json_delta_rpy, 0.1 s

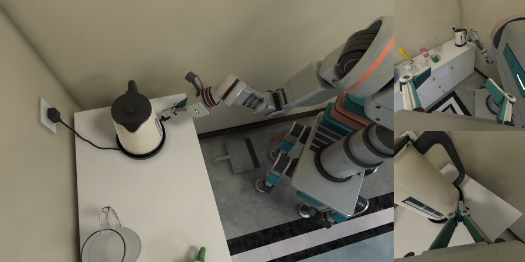R 372 -739 876, 37 -68 -64, -93 -30 -22, 0. L 319 97 1237, 18 -83 -52, -96 -2 -30, 144. Camera 693 -473 1621, -39 -16 -91, -51 86 6

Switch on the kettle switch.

{"right": {"position": {"x": 0.0, "y": 0.0, "z": -2.5}}}
